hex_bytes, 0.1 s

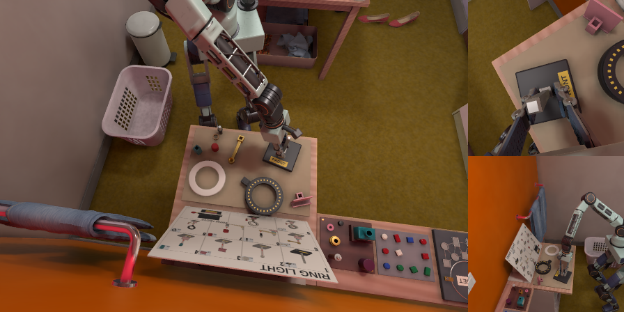R 165 814 331, 31 94 -13, -40 0 -91, 33. Base. Camera 1648, -2 94 35, 100 2 0

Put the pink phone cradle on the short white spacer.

7A580279A800800800C25800800800
